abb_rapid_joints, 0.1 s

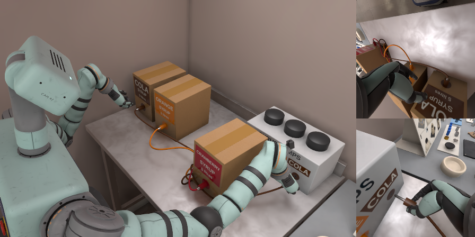R joints 63 16 2 56 34 -106 143, 716 -258 51, 47 40 -79, 1 -90 -45, 5, tips 13 26 104, 13 50 105, 5 38 52. L joints 24 34 25 133 99 -137 -47, 462 371 165, 77 42 -48, -9 82 57, 24, tips 13 -14 105, 13 -65 105, 5 -37 62. Torso joints 213. Base. Camera 28 -587 828, 47 65 -60, 81 -59 0
T_ROB_R: MoveAbsJ [63.3,16.5,2.4,56.1,33.7,-106.1,142.9], vmax, fine, tool0;
T_ROB_R: g_MoveTo 5.5;
T_ROB_R: Set_thumb [12.7,25.8,104.5];
T_ROB_R: Set_index [13.2,49.7,105.3];
T_ROB_R: Set_middle [5.2,38.0,52.2];
T_ROB_L: MoveAbsJ [23.9,33.7,24.9,132.9,99.2,-137.0,-47.5], vmax, fine, tool0;
T_ROB_L: g_MoveTo 24.2;
T_ROB_L: Set_thumb [12.8,-13.8,104.6];
T_ROB_L: Set_index [12.6,-64.7,105.0];
T_ROB_L: Set_middle [5.1,-36.6,62.2];
Set_torso [212.6];
Set_base [0.0,0.0,0.0];

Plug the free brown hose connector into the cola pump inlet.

T_ROB_R: MoveAbsJ [64.2,16.6,2.3,54.6,33.7,-106.1,142.6], vmax, fine, tool0;
T_ROB_R: g_MoveTo 0.0;
T_ROB_R: Set_thumb [15.5,50.8,94.4];
T_ROB_R: Set_index [17.4,27.2,95.3];
T_ROB_R: Set_middle [5.1,38.0,52.1];
T_ROB_L: g_MoveTo 23.9;
T_ROB_L: Set_thumb [13.5,-14.6,104.2];
T_ROB_L: Set_index [13.4,-63.8,104.9];
T_ROB_L: Set_middle [5.2,-36.6,61.8];
Set_base [-0.1,0.0,0.0];
